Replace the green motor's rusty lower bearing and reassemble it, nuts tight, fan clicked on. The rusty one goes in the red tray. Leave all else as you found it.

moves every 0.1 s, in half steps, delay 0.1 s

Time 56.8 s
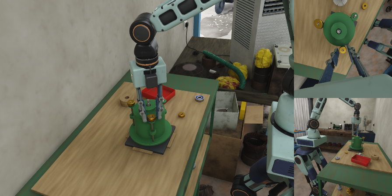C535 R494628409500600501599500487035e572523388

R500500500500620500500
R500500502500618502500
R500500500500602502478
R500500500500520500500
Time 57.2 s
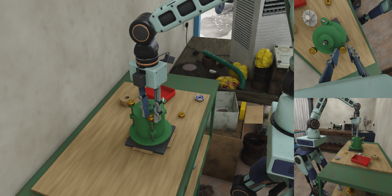C535 R494628409499600501563501422029e572523384

R500500500500430500500
R500500498500386500500e503496518
R502500498500380500500
R502498498500380500500
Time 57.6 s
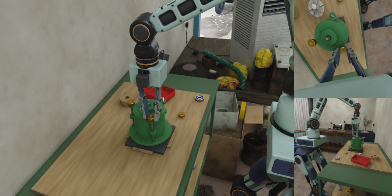C535 R494628409499600501598501480024e572523387

R502498498500378500500
R502498498500380500500
R502498498500382500500
R502498498500380498500
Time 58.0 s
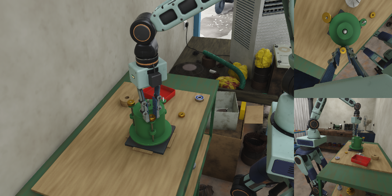C535 R493628409499600500568500573024e573522392

R502498498502382498500
R502498498502380500500
R502498498500380500500
R502498498500380498500
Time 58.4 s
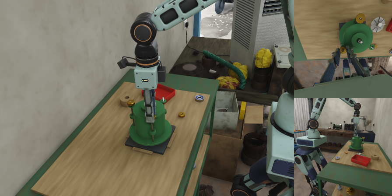C535 R493628409499600501496499600024e574521396

R502498500502382498500
R502498500502382498500
R502498500500380500500
R502498500500380500500e502498506
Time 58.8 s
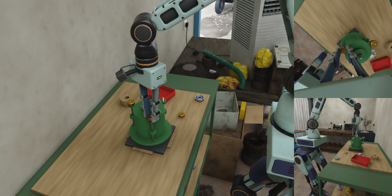C535 R494628409499600500413499550024e574521399

R502498500500382500500
R502498500502380498500
R502498500502380498500
R502498500500380500500
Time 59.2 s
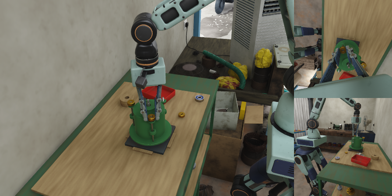C535 R494628409499600501407500463024e574521401

R502498500500382498500
R502498500502380498500
R502498500500390498500
R500498500500430498500
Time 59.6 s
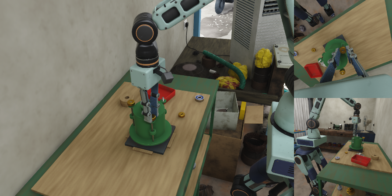C535 R494628409499600500464500407024e574521404

R500498500500474500500
hold
hold
R500498500500550500511
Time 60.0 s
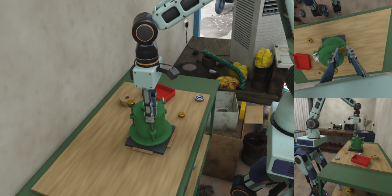C535 R494628409499600500465500406024e574521405

R500498498500600500500
R500498498500618500500
R500500500500620500500
R500500502500620500500
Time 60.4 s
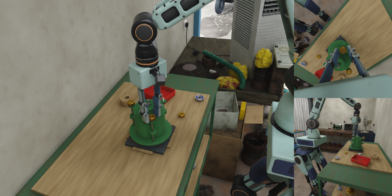C535 R494628409500600500409500457035e574521403

R500500500500620500500e499500480
R500500500500620502500
R500502500500618502500
R500500502500618500500
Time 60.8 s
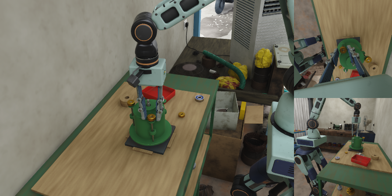C535 R494628409499600501411499545035e574521399

R500500500500618500500
R500500498500620500500
R502500500500620500500
R500500500500620500500
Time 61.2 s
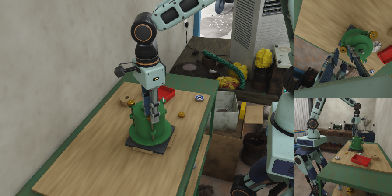C535 R494628409500600501479499598035e574521396

R500500500500620500500e497502480
R500500500500618502500
R500500500500620502500
R500500500498620500500
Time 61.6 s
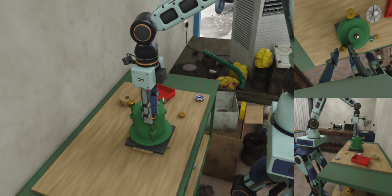C535 R494628409499600501564500577035e573521393

R498502500498618500500
R500502500500618500500
R502500500500620500500e498506474
R500500500500620500500
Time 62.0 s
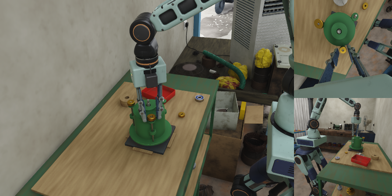C535 R494628409499600500599501487035e573522389

R500500500500618500500
R500500500500618500500
R500500500500602500478
R500500500500518500500
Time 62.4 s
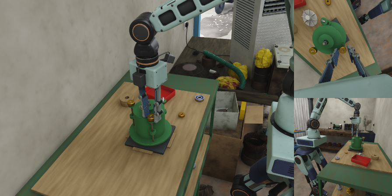C535 R494628409499600500564501424035e572524384

R500500500500430500500
R502500500500388500500
R502500498500382500500
R502500498500378500500
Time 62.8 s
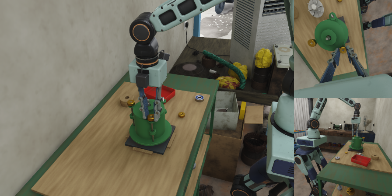C535 R494628409499600501600501491026e573523388

R502500498500380500500
R502500498500380500500
R502498498500380500500
R502498498500380498500e501498510
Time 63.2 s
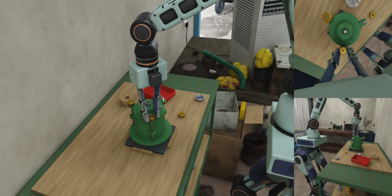C535 R494628409499600501568500573026e574522393

R502498498500378498500
R502498498500380500500
R502498498502380500500
R502498498502382498500
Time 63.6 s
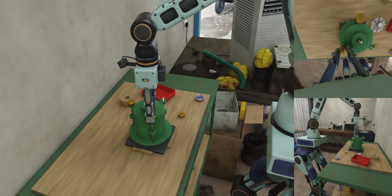C535 R494628409499600500496499600026e574521396

R502498500502382498500
R502498500500380500500
R502498500500380500500
R502498500502380500500
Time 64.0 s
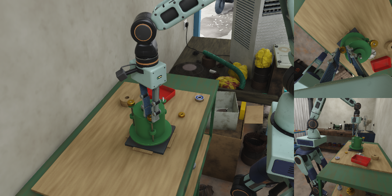C535 R494628409499600500413499550026e574521399

R502498500502380500500
R502498500500382498500
R502498500500380498500
R502498500500378500500
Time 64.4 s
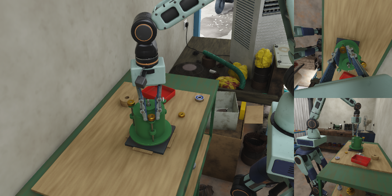C535 R494628409499600501403499474026e574521402

R502498500500380498500e500500506
R500498498502382498500
R502498498502390500500
R500498498500430500500
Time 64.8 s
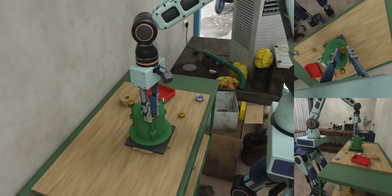C535 R494628409499600501464500407026e575521404

R500498500500476498500
hold
hold
R500498498500550500510
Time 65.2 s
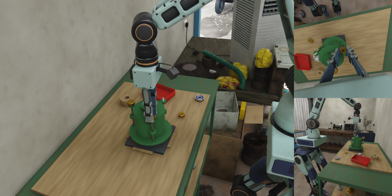C535 R494628409499600500468500405026e574521405

R500498498500600500509
R500498500500618500500
R500500502500620500500
R500502502500620500500
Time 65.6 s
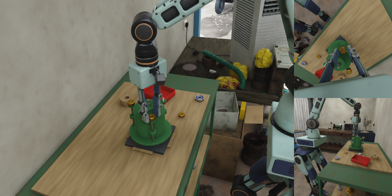C535 R494628409500600500410500457035e574521402

R500502500500620500500
R500500498500618500500
R500500500500620500500e501500480
R500500500500618500500
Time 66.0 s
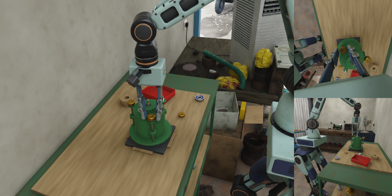C535 R494628409499600500410499544035e574521399

R500500500500620500500
R500500500500618500500
R502500500500618500500
R500500500500618500500
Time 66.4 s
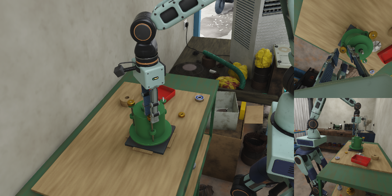C535 R494628409500600500491500600035e574521396

R500500500500618500500
R500500500500618500500
R500500500500620500500e498502478
R500500500500620500500
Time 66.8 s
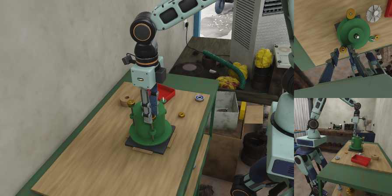C535 R494628409500600500564500577035e573522393

R500500500500618500500
R500502502500618500500
R500502500500618500500
R500500500500620500500
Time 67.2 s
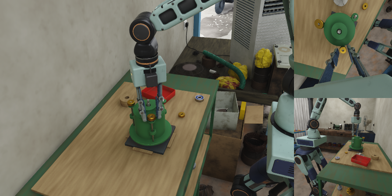C535 R494628409500600500599500487035e573522389

R500500500500618500500e498506472
R500500500500620500500
R500500498500602500478
R500500500500520500500
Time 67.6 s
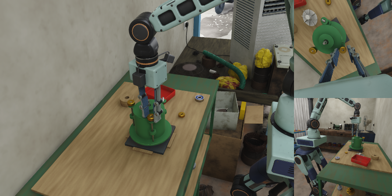C535 R494628409499600500564501423031e572524384

R500500502500430500500
R500498500500390500500
R502498498502380500500
R502498500500380500500
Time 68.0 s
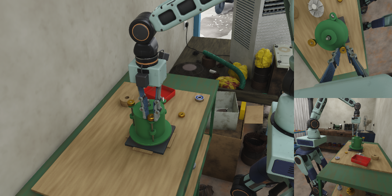C535 R494628409499600501598501481024e573523388

R502498500500380500500
R502498500500380500500
R502496500500380498500
R502496498500380498500
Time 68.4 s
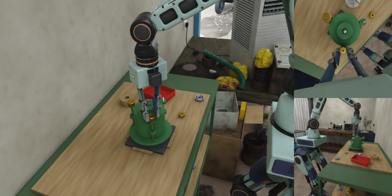C535 R494628409499600501576500565024e574522393

R502496500500382498500
R502496500500378498500
R502496500500378498500
R502496500500380498500e501498508
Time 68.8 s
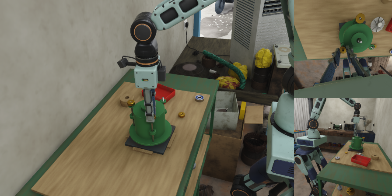C535 R494628409499600500496499600024e574521396

R502494500502382500500
R502494498502382500500
R502494500502380498500
R500494500502380498500
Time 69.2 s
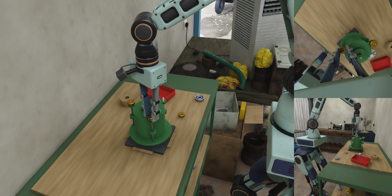C535 R494628409499600501419499559024e574521399

R500494500500380498500
R500494500500380500500
R500494500500382500500
R500494500500380498500
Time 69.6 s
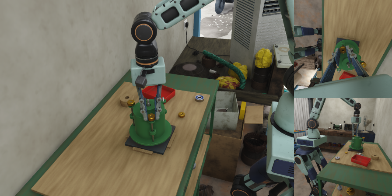C535 R494628409499600501403500474024e574521402

R500492500500380498500
R500492500500380500500
R500492498500388500500
R502496500500430500500
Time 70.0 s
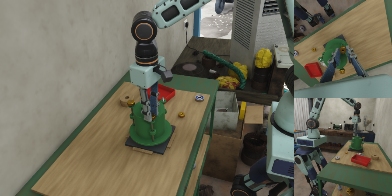C535 R494627409499600501458500409024e575521405

hold
hold
hold
hold
hold
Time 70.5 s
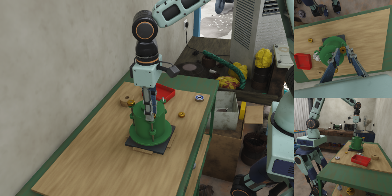C535 R494627409499600500468500405024e575521405

R500502500
hold
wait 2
R500490500500520500500
R500478498500546500500e507496485
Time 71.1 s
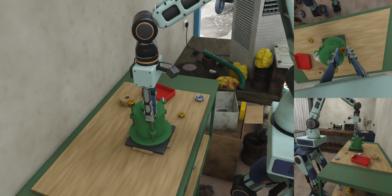C535 R494626409499600500463500407024e575521405

R505464490500572500500
R508458477500592500500
R519474455502602500500
R525502434500602500500
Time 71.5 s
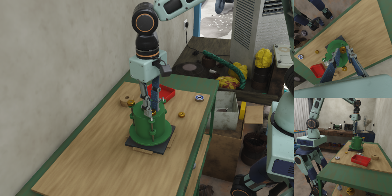C535 R495619405499600501420500440024e579519401

R526538436500602500500
R518566449498602500500
R515590459498604500500
R513600463500604500500
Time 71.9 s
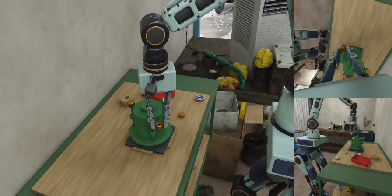C535 R500629392500600501401499512024e578520397

R513604463500606500500
R514602467500602502500e459522463
R512588473500582502500e463522462
R509572479498560502500e466522470
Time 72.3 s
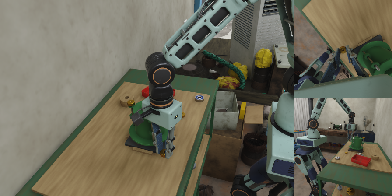C535 R503654384500600501441499581024e568524389

R503552490498530502500
R502538496500510500500
R500520498
R500508500500500500500
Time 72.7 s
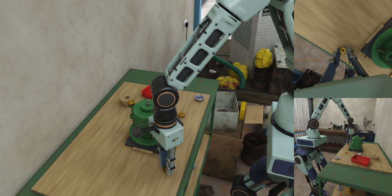C535 R503663383500600501453499588024e563527387

hold
hold
R500502500500500500511
hold
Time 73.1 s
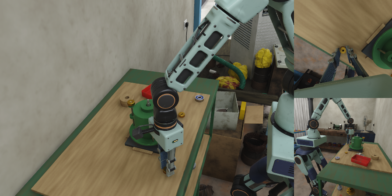C535 R503663383500600501453499588024e563527387

hold
R500496500500502500500
R500486500500522500500
R500470502500546500500
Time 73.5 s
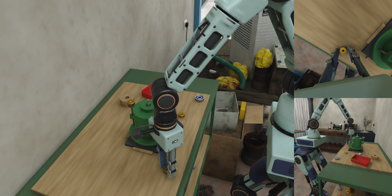C535 R503662383500600501459499591035e564527387

R498446506500574500500
R493426511500596500500
R489416519500606500500
R486412525500610500500
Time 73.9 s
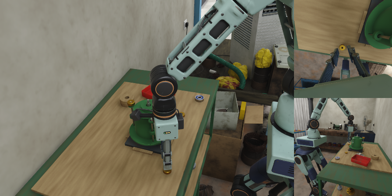C535 R502647385499600501525500597035e573523386

R484410527500608500500
R482410529500608500500
R480414535500610500500
R477424542500610498500e506498496
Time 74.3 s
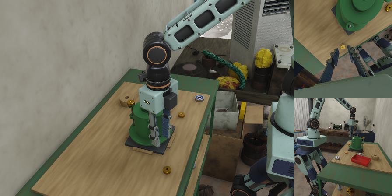C535 R499630391499600500582501558035e579520388

R466444559500610498500e483508489
R459470571502606500500
R454486581502606500500
R452490584500608500500
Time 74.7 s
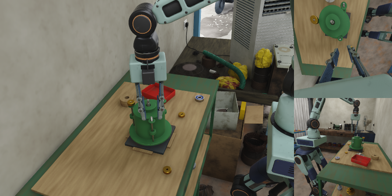C535 R490619407500600501595501469035e573523386

R452492582500608500500
R454492581500606500500
R455494577502608502500
R461502567502604502500
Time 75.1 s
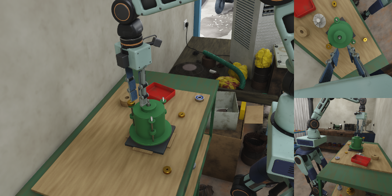C535 R482617423500600500552500415035e559531386

R473516546500586500500e452538495
R484532529500562500500
R491540515502534502500
R498540506
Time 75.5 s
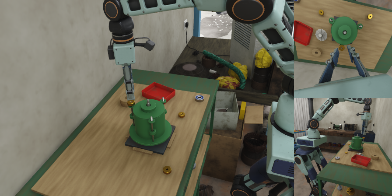C535 R476622432500600500497500400035e550537385

R500536502
R500530498500498500500
R500516498
hold
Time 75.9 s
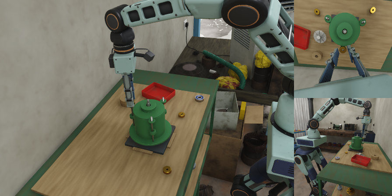C535 R476629432500600501496501400035e549539384

hold
hold
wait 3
R500500502500450500478
R500500502500400500500
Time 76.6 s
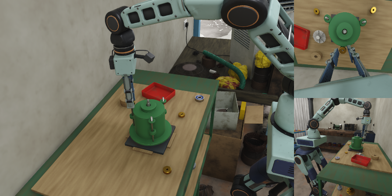C535 R476629432500600501511501401035e549538385

R500498504500384500500
R500498502500382500500
R500498500500378500500
R500498500500380500500
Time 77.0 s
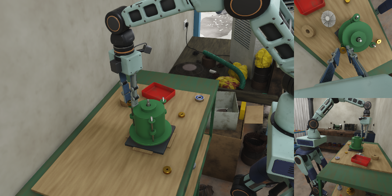C535 R476629432500600501590501456026e552535392

R500498500500382500500
R500498500498382500500
R502498500498382500500e508492522
R502498500500382500500
